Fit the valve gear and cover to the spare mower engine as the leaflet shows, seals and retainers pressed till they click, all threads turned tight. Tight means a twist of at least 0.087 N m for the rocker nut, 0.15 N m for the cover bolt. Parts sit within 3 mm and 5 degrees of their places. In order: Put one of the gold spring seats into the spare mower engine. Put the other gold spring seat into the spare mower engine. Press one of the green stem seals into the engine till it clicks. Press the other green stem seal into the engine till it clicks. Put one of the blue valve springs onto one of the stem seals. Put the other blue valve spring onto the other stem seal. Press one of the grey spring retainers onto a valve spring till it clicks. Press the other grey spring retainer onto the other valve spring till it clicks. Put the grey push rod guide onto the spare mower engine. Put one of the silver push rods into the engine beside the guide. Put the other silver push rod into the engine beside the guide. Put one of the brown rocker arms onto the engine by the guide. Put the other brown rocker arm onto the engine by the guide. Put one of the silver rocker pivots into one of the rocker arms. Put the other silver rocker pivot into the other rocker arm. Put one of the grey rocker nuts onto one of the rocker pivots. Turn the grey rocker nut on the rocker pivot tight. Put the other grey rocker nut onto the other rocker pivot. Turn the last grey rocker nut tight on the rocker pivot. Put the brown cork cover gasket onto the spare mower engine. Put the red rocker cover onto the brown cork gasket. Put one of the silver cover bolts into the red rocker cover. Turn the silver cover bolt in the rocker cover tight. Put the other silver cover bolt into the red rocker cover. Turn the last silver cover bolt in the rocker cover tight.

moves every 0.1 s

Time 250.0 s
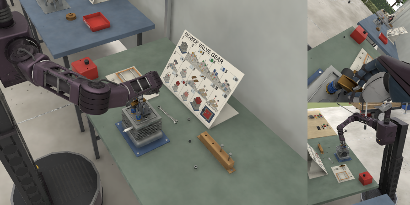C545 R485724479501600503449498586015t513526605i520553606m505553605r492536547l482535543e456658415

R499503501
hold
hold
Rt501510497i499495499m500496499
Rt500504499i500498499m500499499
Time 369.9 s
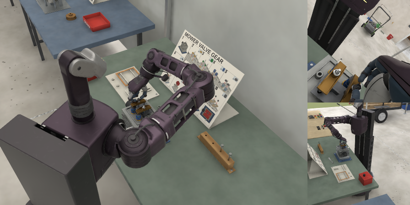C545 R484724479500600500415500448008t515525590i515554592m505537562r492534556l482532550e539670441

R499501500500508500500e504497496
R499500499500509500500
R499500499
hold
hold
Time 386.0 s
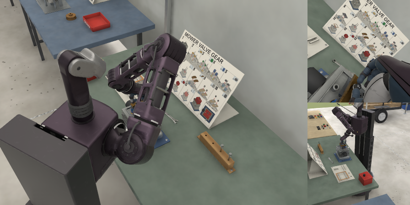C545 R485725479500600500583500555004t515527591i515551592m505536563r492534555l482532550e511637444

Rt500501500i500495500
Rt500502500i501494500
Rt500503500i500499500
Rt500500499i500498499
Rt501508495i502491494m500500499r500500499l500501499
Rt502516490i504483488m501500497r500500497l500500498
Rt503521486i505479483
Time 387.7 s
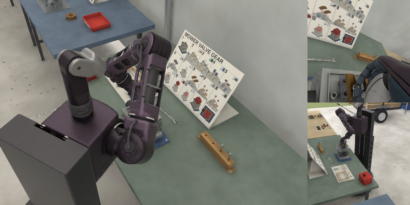C545 R485725479500600500599500484000t513529590i516547593m505537554r492534549l482533544e500638448

R498500499500520500500e489500502
R498500499500513500500
Rt504517490i504483488m500500499r500501500
Rt502506497i501493496m500500499
Rt501499500i500501500m500500501r500499500
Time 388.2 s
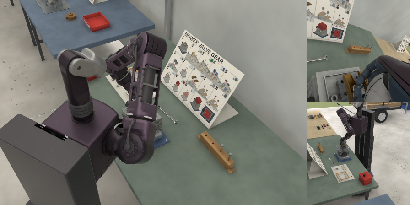C545 R485725479500600500594500466001t512529590i515547593m505537553r492535548l482534544e497638449

Rt501497500i500503500m500500501r500499500
Rt500495500i499505500
Rt500490500i499511499m500499504r500500503l500500502
Rt501495500i499509499m500500505r500499503l500499502
Ri500504499m500500505r500500506l500501504
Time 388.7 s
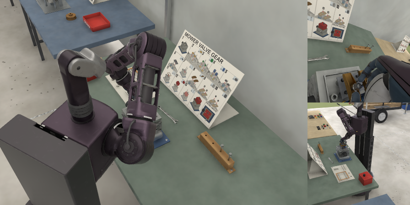C545 R485725478500600500594500466012t513522591i514555592m505537556r492534549l482534545e497638449

Rt501501500m500500505l500499504
hold
Rr500500502l500499502
Rm500500501
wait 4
R500499499
hold
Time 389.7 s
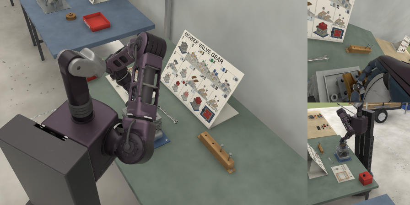C545 R485725478500600500594500466013t514522590i515557591m505537562r492534555l482533549e497638449

hold
hold
hold
R500500500499497500500
R500500500499483500500e509500498
R500500499500466500500e520501497
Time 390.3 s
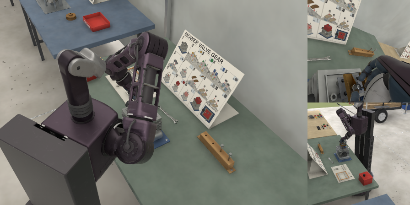C545 R485725478500600499597500474013t514522590i515557591m505537562r492534555l482533549e498638449

R500500499500457500500e528502495
R500500500500454500500e532505494
R500500501500454500500
R500500501501454500500e520490486
R500499500500454500500
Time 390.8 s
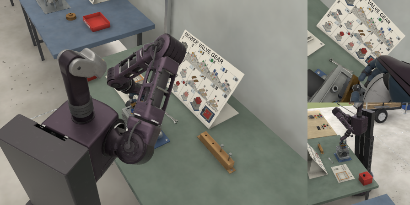C545 R485725479500600500584500554013t514522590i515557591m505537562r492534555l482533549e511638445

R499499500500457500500
R499499500500471500500
hold
R499500500500498500500
Rt500505500i500495500
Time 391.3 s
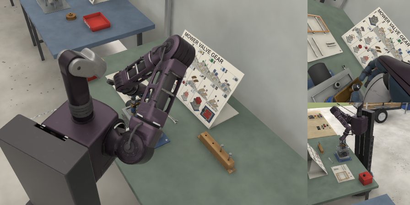C545 R485725479500600500561500579013t514522590i515557591m505537562r492534555l482533549e518636440

hold
Ri500495500
Ri501495500
Ri501495500
Rt500501500i500495500
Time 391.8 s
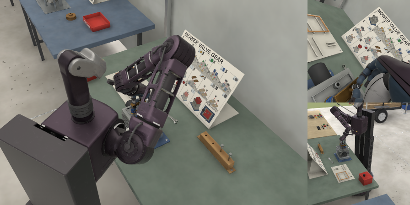C545 R485725479500600500561500579004t514527591i516549592m505537562r492534555l482533549e518636440

Rt500502500i500495500
Rt501503500i500500499
Rt500500499i500499499
Rt501508496i502491495m500500499r500500499
Rt502516490i503483489m500500497r500500498l501501498
Rt503521486i505479484r500500497
R499500500500502500500m500500497
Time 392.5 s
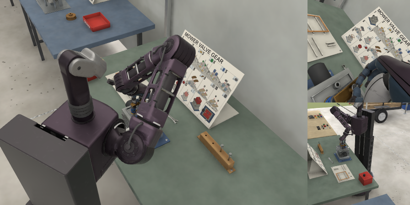C545 R486725479500600500561500579000t515529590i516547592m505537560r492534553l482533548e518636440

R498500500500513500500t503522486i504479484m500500497r500500498l500500498
R499500499500526500500r500500498
R499500499500532500500m500500497r500500498l500500498
R499500499500532500500e488509512
R499500499500530500500i505479483m500500498r500500498l500501498
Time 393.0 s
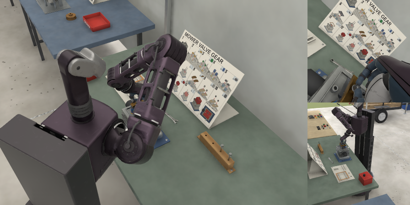C545 R485724479500600500589500546000t511529591i516547593m506537555r492533550l482534545e512638444

R499501498500527500500t507522484i505479482m500500498r500500498e487506509
R499501499500525500500e483500506
R499501499500524500500e481498505
R499501500500523499500m500501499r500501499l500501499e482497504
R499500501500520499500e484498503
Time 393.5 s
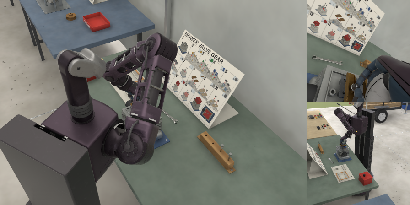C545 R485724478500600500600500507000t511529591i515547592m506537553r492534548l482535544e505638447

R499500501500513500500
Rt506517489i504484488
Rt502506497i501494497
Rt500499500i500501500
Rt500496500i499503500
Rt500494500i499506500
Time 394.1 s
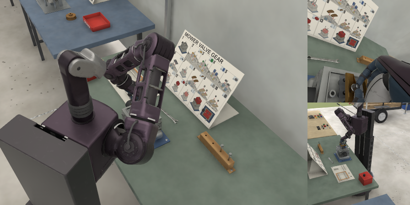C545 R485724478500600500600500499002t510528590i515548592m506538553r492534548l482535543e503638448

R499500501t502490501i499511499m500499504r500500503l500499501
Rt503494500i499508499m500498506r500499503l501498503
Rt503498500m500499506r499501504l500499503
Rm500500505r500500504l500499504
Rm500501504l500499503
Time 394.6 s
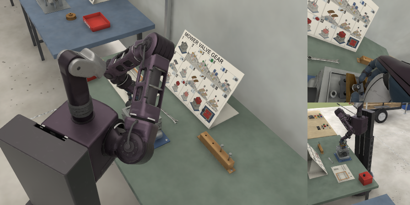C545 R485725478500600500600500499013t514521591i514557591m506536560r492534552l482534547e503638448

Rr500499503l500499503
Ri500499500
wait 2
Rt500502500i500499500
Rt501506498i501495498m500500498r500501499l501500499
R499499500t500502499i500498499m499500500r500501500l501500500
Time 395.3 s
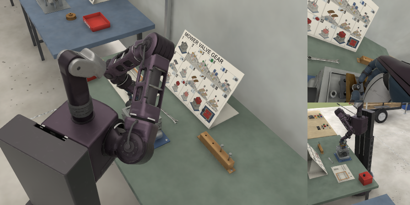C545 R485725478500600500600500499009t514525590i515554590m506537561r492534555l482533549e503638448

R499496500t501505498i501495498m500500498r500500499l501500499
R499493499t500498501i500502502m500500501r500500501l500500501e498494497
R500491499e497491495
R499488499e496490494
R499485499e497488492
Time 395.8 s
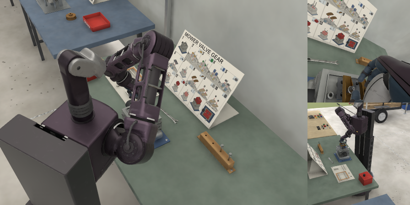C545 R485720478500600500600500499010t514524590i515555592m505537562r492534555l482533550e502635446

R499486500e497490493
R499492500
hold
hold
hold
R500495499500497500500
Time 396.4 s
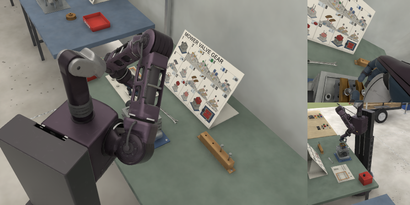C545 R485718478500600500600500499011t514523590i515555592m505537562r492534556l482533550e501633444

R500491499500492500500
R499489499500484500500e510494492
R499492499500478499500e515497492
R499493500500473499500e516495490
R500493500500470500500e509486484
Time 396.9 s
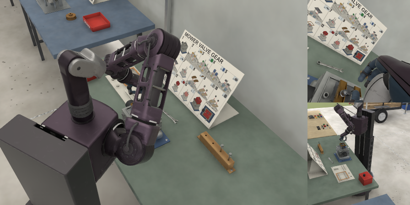C545 R485713478500600500595500532011t514523590i515555592m505537562r492534556l482533550e506630440

R499493500500468500500e509484482
R499493499500468500500e514489482
R499495499500468500500e523496485
R500496500499468500500e530503486
R500496500499468500500e532505487
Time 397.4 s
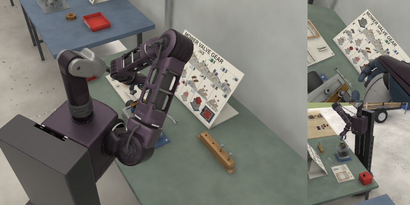C545 R485711478501600499564500577011t514523590i515555592m505537562r492534556l482533550e515626433

R499497500500468500500e531506485
R498497499500469500500
R499498499500471500500
R499498500500474500500
R499500500500479500500
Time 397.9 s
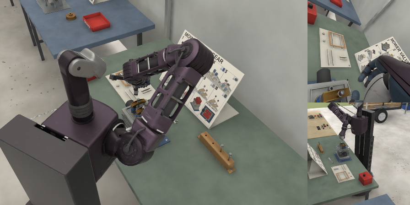C545 R485709478501600500520500598011t514523590i515555592m505537562r492534556l482533550e529629426

R499500501500488500500
hold
hold
R499500500500500501500
hold
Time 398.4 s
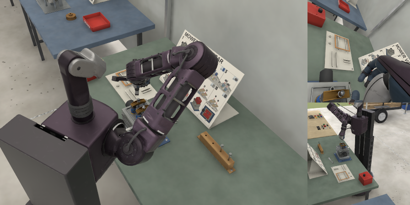C545 R485710478500600500513500599011t514523590i515555592m505537562r492534556l482533550e532631424

R499500499500500500500
B500502498
B499508491
B498518481
B497528471
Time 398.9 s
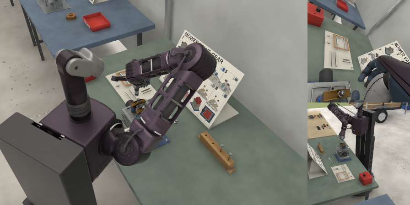C545 R485710478500600500516500599011t514523590i515555592m505537562r492534556l482533550e529631423

B497537462
B497545453
B497553445
B497559439
B497563434
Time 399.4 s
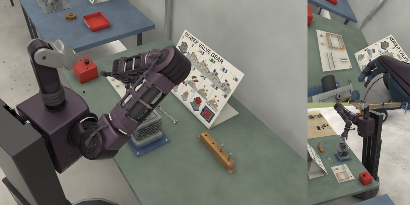C545 R477710482500600500535500594011t514523590i515555592m505537562r492534556l482533550e512631419

B496567430
B496570427
B497572425
B497571425
B497570426
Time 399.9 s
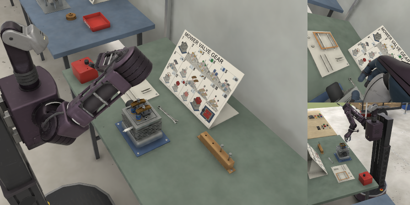C545 R468709488501600500559500581011t514523590i515555592m505537562r492534556l482533550e486631418

B497566431
B497563435
B497556442
B497551447
B497542456
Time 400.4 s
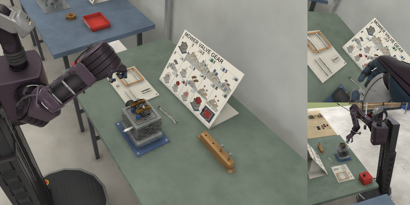C545 R463710495500600500575500566011t514523590i515555592m505537562r492534556l482533550e464631422

B497535464
B498525474
B498515484
hold
hold
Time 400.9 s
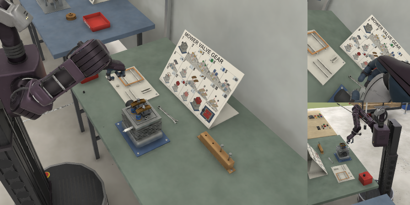C545 R461710497500600499579500561011t514523590i515555592m505537562r492534556l482533550e456631426

hold
hold
hold
hold
hold
R498500501t500499500i500501500
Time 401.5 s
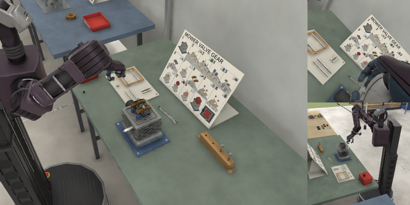C545 R461710497500600500579500561011t514523590i515555592m505537562r492534556l482533550e456631425

R493504507500497500500
R487509514500494500500
R479516521500487500500
R474521526500480500500
R468527531500472500500e516526528
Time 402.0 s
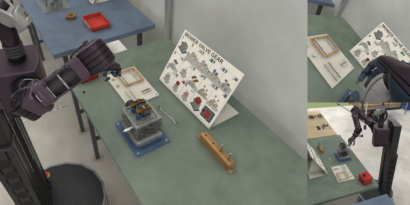C545 R454715504500600500568500573012t514523590i515556592m505537562r492534556l482533550e459634433

R466531534500469500500e519535531
R464533536500467500500
R463535537500466500500
R463535537501466500500
R462536537501466501500
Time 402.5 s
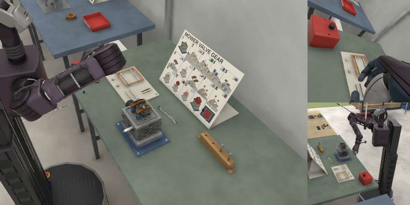C545 R437731520501600499521501598012t514523590i515556592m505537562r492534556l482533550e465650451

R464536536500467501500e500539538
R464537535500467500500e499546536
R466536533501468500500e495545534
R468535531501469500500e488537535
R474532527501474500500e485530532
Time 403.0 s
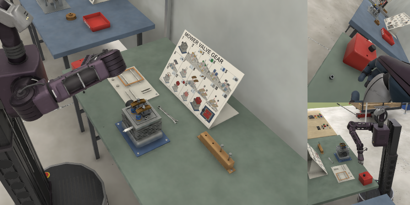C545 R420749537500600499466501594012t514523590i515556592m505537562r492534556l482533550e462669470

R479527521501480500500e487526524
R486522515501488500500e493527513
R491518509e498527506
R496510505500499500500e500517501
Re500509500
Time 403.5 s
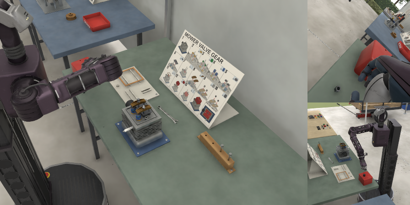C545 R413759544500600500449500586012t514523590i515556592m505537562r492534556l482533550e458681477

hold
hold
hold
R494508497500495500500e501509498
R489516494500490500500e499519500
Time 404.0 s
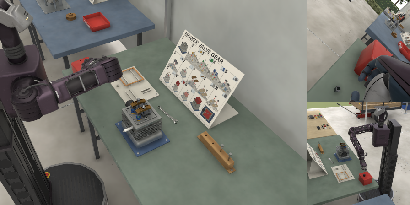C545 R413760544500600500447500585012t514523590i515556592m505537562r492534556l482533550e458682477

R489522494500487500500e499528498
R493522496500486500500e498532497
R496520498500486500500e498532495
R498516499500486500500e497533493
R499511500500486500500e496532493
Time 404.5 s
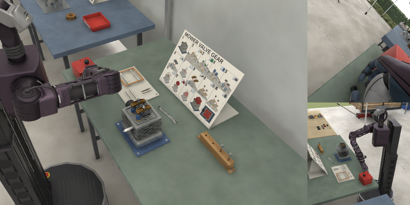C545 R410770542500600500429500571012t514523590i515556592m505537562r492534556l482533550e457697475

R499508500501487500500e495529494
R499506500501491500500e496521495
R500504500e497512497
Ri499500500e498506500
R500503499
